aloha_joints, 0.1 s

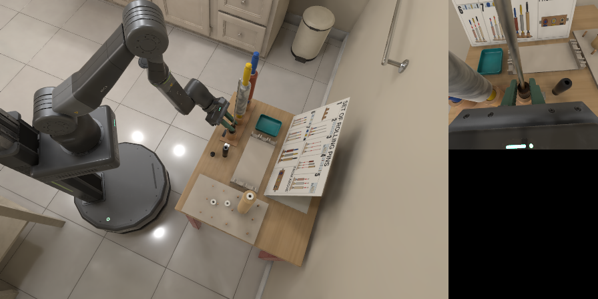R joints 0 60 103 -129 35 -18, 650 -56 114, 60 -44 -67, -60 -80 -1, 23. Torso joints 486. Base. Camera 454 -541 1092, 13 36 -92, 97 -24 4
[-0.002, 1.040, 1.791, -2.257, 0.607, -0.315, 0.21, 0.486, 0.000, 0.000, 0.000]

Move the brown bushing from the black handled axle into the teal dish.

[-0.009, 0.981, 1.809, -2.201, 0.584, -0.375, 0.17, 0.486, 0.000, 0.000, 0.000]
